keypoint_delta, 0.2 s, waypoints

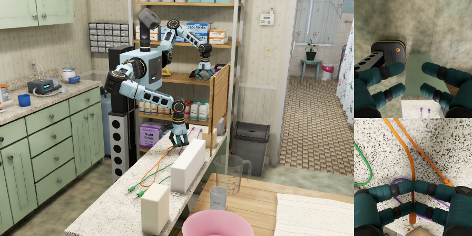R 16 674 1488, 2 100 1, -42 0 91, 0, tips 19 -5 108, 19 6 108, -19 6 108, -19 -6 108. L 189 507 2218, 0 100 0, 94 0 -34, 22, tips 19 19 109, 19 -19 109, -19 -19 109, -19 19 109. Base. Camera 1563, 0 33 94, 100 -1 0

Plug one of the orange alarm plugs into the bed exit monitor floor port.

R483470471491500497497500499t500506495i500489492m500491492r500509493 L500500500495500501504500498t500500501i500500501m500500501r500500501 B500500500
